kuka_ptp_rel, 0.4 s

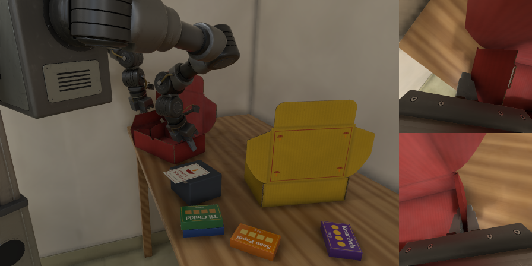R joints 81 3 -121 93 -63 -40 8, 540 -70 41, 50 -5 -86, -10 -99 0, 9. L joints 89 26 -118 95 -55 -17 -29, 569 210 80, 25 -2 -97, -10 -99 -1, 0. Torso joints 790. Base. Camera -267 -739 475, 74 58 -34, 62 -79 0

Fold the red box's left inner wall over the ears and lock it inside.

R: PTP_REL {A1 0.06, A2 -0.02, A3 0.06, A4 0.04, A5 -0.06, A6 0.03, A7 0.06}
R: GRIP(0.4)
L: PTP_REL {A1 1.19, A2 0.20, A3 0.10, A4 1.87, A5 -0.56, A6 -0.57, A7 1.48}
L: GRIP(0.2)
